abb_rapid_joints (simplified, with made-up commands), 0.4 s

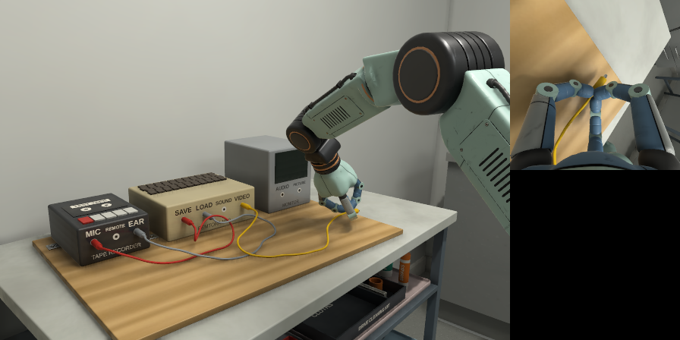R joints 14 29 76 -36 60 161, 550 -276 921, 1 -57 -82, -92 -33 22, 2, tips 0 -11 132, 5 3 130, -8 6 132. Torso joints 136. Base. Camera -69 505 1256, 76 -61 -24, -63 -78 0
MoveAbsJ [13.7,28.9,75.6,-36.5,60.2,160.6], v10, fine, tool0;
g_MoveTo 1.9;
Set_thumb [0.0,-10.5,132.5];
Set_index [5.2,3.1,130.1];
Set_middle [-8.5,6.0,132.3];
Set_torso [136.0];
Set_base [0.0,0.0,0.0];

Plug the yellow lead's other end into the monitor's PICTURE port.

MoveAbsJ [13.7,28.5,75.2,-36.2,60.8,160.1], v20, fine, tool0;
g_MoveTo 0.0;
Set_thumb [0.0,-6.5,130.1];
Set_index [3.0,1.9,128.8];
Set_middle [-3.9,1.9,128.6];
